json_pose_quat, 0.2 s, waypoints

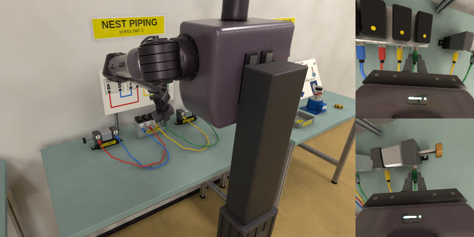R 561 -296 64, 35 24 -91, -1 -97 -26, 12. L 560 -56 64, 36 -24 -90, -1 -97 25, 12. Base. Camera -471 513 702, 75 -48 -46, -54 -84 1
{"right": {"position": [0.561, -0.296, 0.064], "rotation": [0.127, -0.976, 0.026, -0.176], "gripper": 0.012}, "left": {"position": [0.560, -0.056, 0.064], "rotation": [0.126, 0.975, 0.018, 0.182], "gripper": 0.012}, "base": [0.000, 0.000, 0.000]}

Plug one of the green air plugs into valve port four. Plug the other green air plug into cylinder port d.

{"right": {"position": [0.572, -0.297, 0.064], "rotation": [0.129, -0.974, 0.029, -0.183], "gripper": 0.000}, "left": {"position": [0.571, -0.057, 0.064], "rotation": [0.127, 0.973, 0.021, 0.191], "gripper": 0.000}, "base": [0.000, 0.000, 0.001]}
